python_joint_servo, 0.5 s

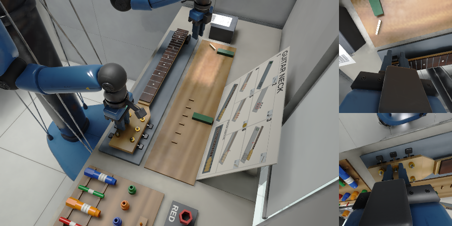R joints -9 -11 117 0 -107 -167, 361 -172 58, 0 0 -100, 7 100 0, 19. L joints 18 11 99 0 -110 -45, 475 345 89, 0 0 -100, -45 -89 0, 23. Torso joints 725. Base. Camera 631 -537 742, -16 55 -82, 94 33 3
right.servo_j([-0.152, -0.187, 2.047, 0.001, -1.862, -2.916])
right.gripper.move(0.019)
left.servo_j([0.316, 0.187, 1.730, -0.001, -1.916, -0.781])
left.gripper.move(0.023)
torso.move(0.725)
base.move(0.000, 0.000, 0.000)

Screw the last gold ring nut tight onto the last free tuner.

right.servo_j([-0.153, -0.186, 2.045, 0.001, -1.861, -2.794])
right.gripper.move(0.000)
